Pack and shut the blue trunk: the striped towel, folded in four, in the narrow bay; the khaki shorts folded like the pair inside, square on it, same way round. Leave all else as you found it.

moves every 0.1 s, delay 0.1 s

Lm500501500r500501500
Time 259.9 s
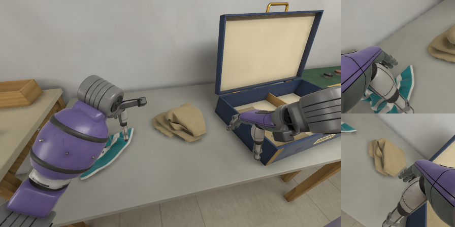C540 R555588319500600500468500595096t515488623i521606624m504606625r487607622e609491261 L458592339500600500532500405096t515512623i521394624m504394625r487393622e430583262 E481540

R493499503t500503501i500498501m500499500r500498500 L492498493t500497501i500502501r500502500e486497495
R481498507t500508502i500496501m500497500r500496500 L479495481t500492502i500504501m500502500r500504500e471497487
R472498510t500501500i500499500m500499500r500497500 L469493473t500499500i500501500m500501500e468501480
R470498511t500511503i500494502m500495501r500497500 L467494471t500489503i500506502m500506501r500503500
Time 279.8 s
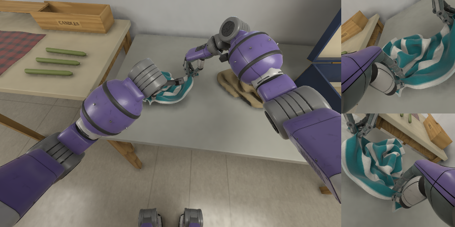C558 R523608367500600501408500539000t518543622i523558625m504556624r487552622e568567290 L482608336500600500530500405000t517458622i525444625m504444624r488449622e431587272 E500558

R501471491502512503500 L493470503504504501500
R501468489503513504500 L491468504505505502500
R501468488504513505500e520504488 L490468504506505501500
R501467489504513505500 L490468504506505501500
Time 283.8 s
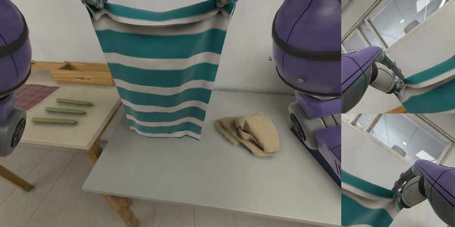C539 R524506336501571571500429571000t515545621i523558625m504558625r487552622e571547295 L465506336500571571500571429000t516456623i522442627m503445625r488451622e418548291 E500539

hold
hold
hold
hold
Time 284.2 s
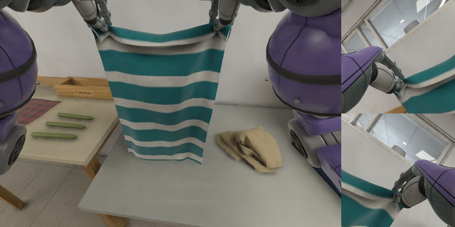C536 R524508335501571571500429571000t515545621i523558625m504558625r487552622e571548295 L465508336500571571500571429000t516456623i522442627m503445625r488451622e418549291 E500536

hold
hold
hold
hold
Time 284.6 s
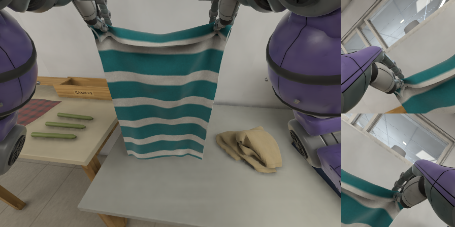C536 R524508335501571571500429571000t515545621i523558625m504558625r487552622e571548295 L465508336500571571500571429000t516456623i522442627m503445625r488451622e418549291 E500536

hold
hold
hold
hold
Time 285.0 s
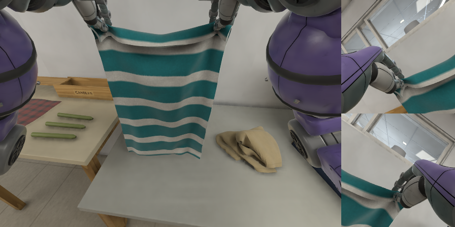C536 R524508335501571571500429571000t515545621i523558625m504558625r487552622e571548295 L465508336500571571500571429000t516456623i522442627m503445625r488451622e418549291 E500536

hold
hold
hold
hold
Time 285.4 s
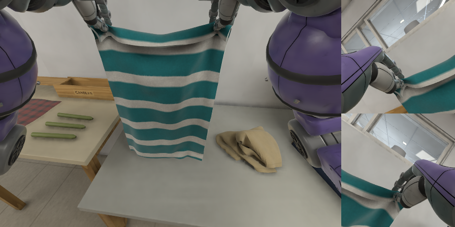C536 R524508335501571571500429571000t515545621i523558625m504558625r487552622e571548295 L465508336500571571500571429000t516456623i522442627m503445625r488451622e418549291 E500536

hold
hold
hold
hold
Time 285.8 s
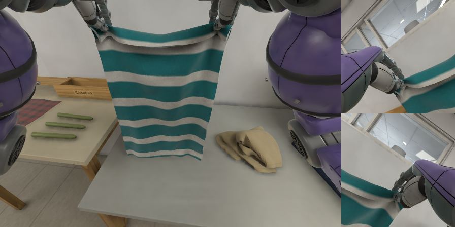C536 R524508335501571571500429571000t515545621i523558625m504558625r487552622e571548295 L465508336500571571500571429000t516456623i522442627m503445625r488451622e418549291 E500536

hold
hold
hold
hold
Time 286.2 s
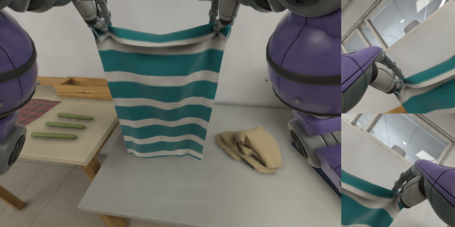C536 R524508335501571571500429571000t515545621i523558625m504558625r487552622e571548295 L465508336500571571500571429000t516456623i522442627m503445625r488451622e418549291 E500536

hold
hold
hold
hold
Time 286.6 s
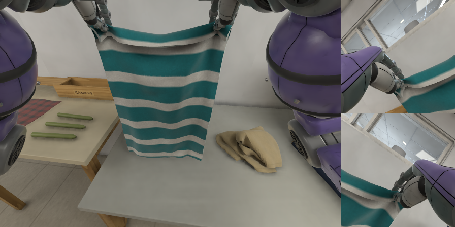C536 R524508335501571571500429571000t515545621i523558625m504558625r487552622e571548295 L465508336500571571500571429000t516456623i522442627m503445625r488451622e418549291 E500536

hold
hold
hold
hold
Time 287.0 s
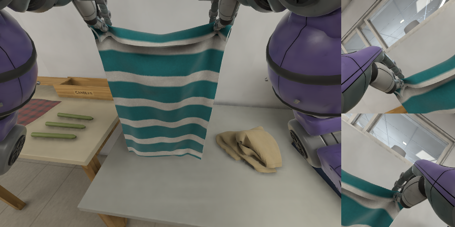C536 R524508335501571571500429571000t515545621i523558625m504558625r487552622e571548295 L465508336500571571500571429000t516456623i522442627m503445625r488451622e418549291 E500536

hold
hold
hold
hold
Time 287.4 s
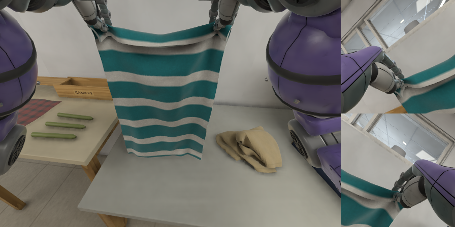C536 R524508335501571571500429571000t515545621i523558625m504558625r487552622e571548295 L465508336500571571500571429000t516456623i522442627m503445625r488451622e418549291 E500536

hold
hold
hold
hold
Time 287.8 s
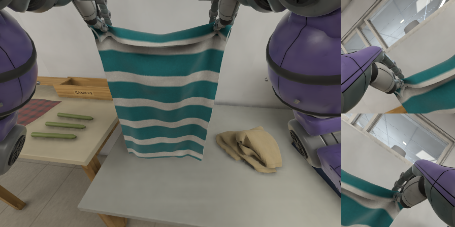C536 R524508335501571571500429571000t515545621i523558625m504558625r487552622e571548295 L465508336500571571500571429000t516456623i522442627m503445625r488451622e418549291 E500536

hold
R500503494 L500503494
R500507489499500500500 L500507489499500500500
R500509486e509498498 L499509486
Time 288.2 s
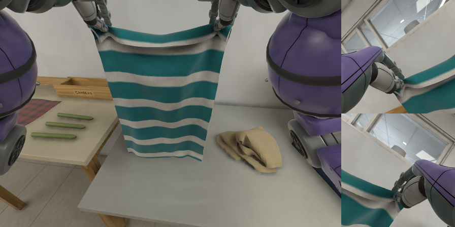C536 R524509334501571571500429571000t515545621i523558625m504558625r487552622e571549295 L465509334500571570500570429000t516456623i522442627m503445625r488451622e418550291 E500536

R500509486499500500500e522485494 L499509486499500500500
R501508486498500500500e529478492 L500509486498500500500e492498496
R501508486e527477491 L500509486e487493494
R501509487498500500500e522479491 L499509487498500500500e486492494
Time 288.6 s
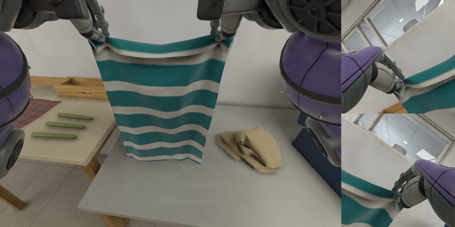C536 R524513328501572569500431572000t515545622i523558625m504558625r487552622e581541292 L465513328500572569500569428000t516456623i522442627m503445625r488451622e414550289 E500536

R500509487498500500500e519480491 L499508487e489493495
R500508487498500500500e516481491 L500508487498500500500e488491495
R501509488498500500500e514483491 L500509488e484488492
R501510496e513489491 L499510496e483491489
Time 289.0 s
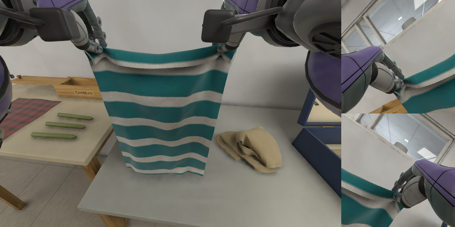C536 R524516323501573568500432573000t515545622i523558625m504558625r487552622e587534289 L464516323500574568500568426000t516456623i522442627m503445625r488451622e410547287 E500536

R500511504e513493491 L499511504499500500500e484495489
R500511509498500500500e511495492 L500511509498500500500e486497491
R500511510e510496493 L500511510e491502493
R501511509e508501495 L500511510e494507494
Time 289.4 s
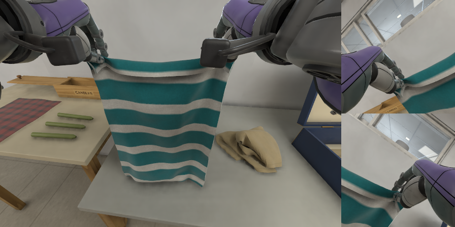C536 R524521323501575567500433575000t515545622i523558625m504558625r487552622e592531285 L464521323500575566500566425000t516456623i522442627m503445625r488451622e403544283 E500536

R501511509499500500500 L500512509499501500500
R500511509 L500511509
R500511509499499500500 L499511509499500500500
R500511509 L499511509
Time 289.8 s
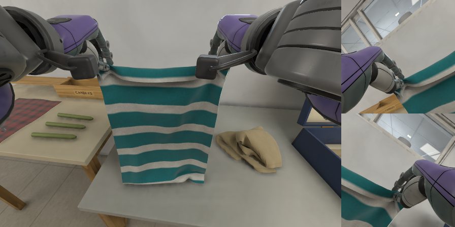C536 R525526327501576565501435576000t515545622i523558625m504558625r487552622e595532284 L464526328500576565499565424000t516456623i522442627m503445625r488451622e401548281 E500536

R500512510499500501500 L500512510499500500500
R500513513 L500514513
R500515515498500500500 L500515515498500500500
R501515516498500500500 L500515516498500500500
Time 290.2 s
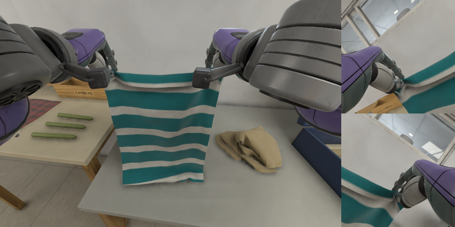C536 R524531332500577564501436577000t515545622i523558625m504558625r487552622e596537283 L464531332500577564499564423000t516456623i522442627m503445625r488451622e401552279 E500536

R501515517498500500500 L500515516498500500500
R500515517498500500500 L500515517498500500500
R499514515498500500500e500504500 L500514515
R500508509 L500509509499500499500
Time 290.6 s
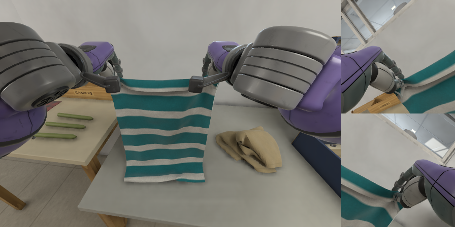C536 R525538339500579561500439579000t515545622i523558625m504558625r487552622e596541283 L464538339500579561499561421000t516456623i522442626m503445625r488451622e401556278 E500536

hold
R500500499
hold
hold
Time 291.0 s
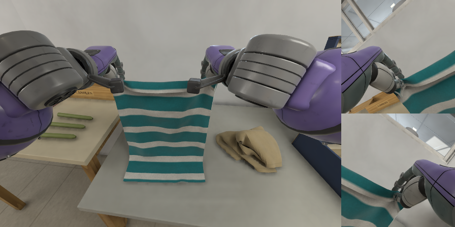C536 R525540341500579561500439579000t515545622i523558625m504558625r487552622e596541283 L464540342500580560500560420000t516456623i522442626m503445625r488451622e401557278 E500536

R500506507499500500500 L500507507499500500500
R500513514498500500500 L500513514
R500516517497500500500 L500516517498500500500e501504499
R500516517 L500516517498500500500e501503499
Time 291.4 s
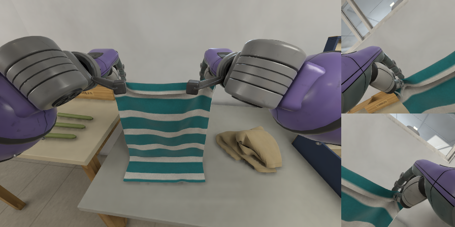C536 R525543344500580560500440580000t515545622i523558625m504558625r487552622e596542283 L464543345500580560500560420000t516457623i522442626m503445625r488451622e401558278 E500536

R500515517498500500500 L500515517498500500500
R500516517498500500500 L500515517498500500500
R500516517498500500500 L500515516498500500500
R500515516498500500500t504525487 L500516516498500500500
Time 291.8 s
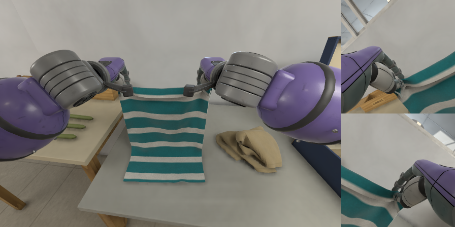C536 R525551353500583556500444583000t515545622i523558625m504558625r487552622e594546283 L464551353500583556500556417000t516457623i522442626m503445625r488451622e403561278 E500536

R500515516498500500500 L500515516498500500500
R501515516 L500515517498500500500
R501515516498500500500 L500515516498500500500
R500516516e496502502 L500516516
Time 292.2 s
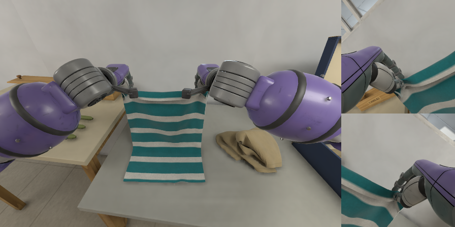C536 R525557359501584554500446584000t515545622i523558625m504558625r487552622e593549284 L464557359500584554500554416000t516457623i522442626m503445625r488451622e405563278 E500536

R499515516498500500500 L500515516499500500500
R500514517498500501500i496481492 L500515517498500500500
R500516517498500501500 L500515517498500500500
R500515516498500500500i498480492 L500515516498500500500
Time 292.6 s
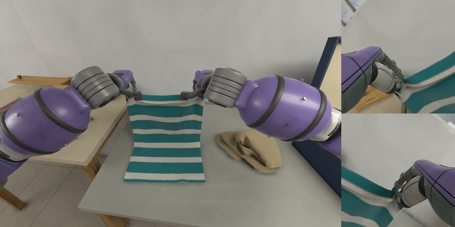C536 R525564366500586551500449586000t514545622i522558625m503558625r487552622e591550285 L464564366500586551500551414000t516457623i522442626m503445625r488451622e407565280 E500536

R500515516 L500515516498501500500
R501515517498500500500 L500516516498500500500
R500515516498500500500m501490495r500499500 L500515516498500500500
R500515516498500500500t504526486 L500515517498500500500e506499505
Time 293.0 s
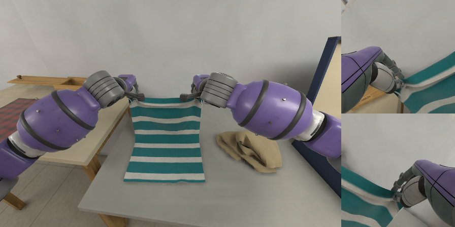C536 R525571373500588548500452588000t515545622i525557625m504558625r487552622e587553287 L464571374500588548500548412000t516457623i522442626m503445625r488451622e411566281 E500536

R500515516498500500500 L500515517
R500515517 L500515516499500500500
R500515517498500500500e491501504 L500515516498500500500
R500516516498500500500e490500505 L500515517498500500500
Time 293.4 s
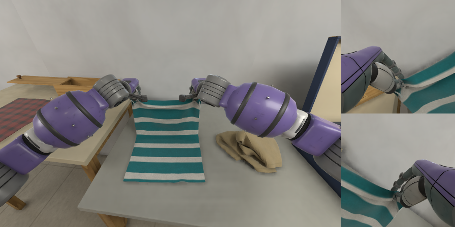C536 R525577380500589546500454589000t516545622i525557625m504558625r487551622e583555288 L464577381500589546499546411000t516457623i522442626m503445625r488451622e414566283 E500536

R500515516498500500500 L500515516498500500500
R500514515 L500514515498500500500
R500508509 L500509509
R500503503500500500500 L500503503
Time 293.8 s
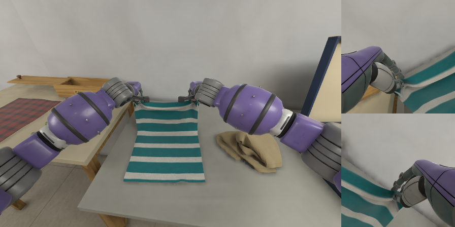C536 R525585388500590543500457590000t516545622i525557625m504558625r487551622e578555291 L464585388500591542500542409000t516457623i522442626m503445625r488451622e420566286 E500536

hold
hold
hold
hold
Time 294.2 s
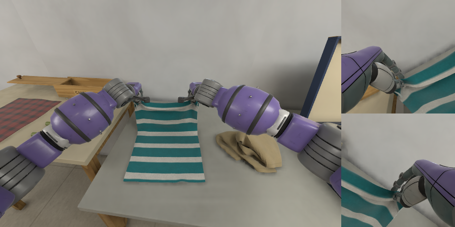C536 R525585388500590543500457590000t516545622i525557625m504558625r487551622e577555291 L464585389500591542500542409000t516457623i522442626m503445625r488451622e420567286 E500536

hold
hold
hold
hold
hold
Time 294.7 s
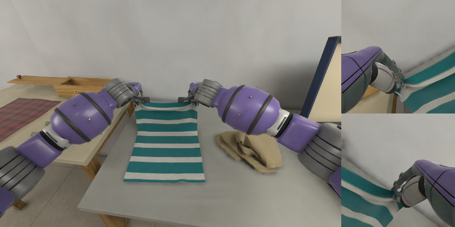C536 R525585388500590543500457590000t516545622i525557625m504558625r487551622e577555291 L464585389500591542500542409000t516457623i522442626m503445625r488451622e420567286 E500536

hold
hold
hold
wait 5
R500504493498500500500 L500504492498500500500
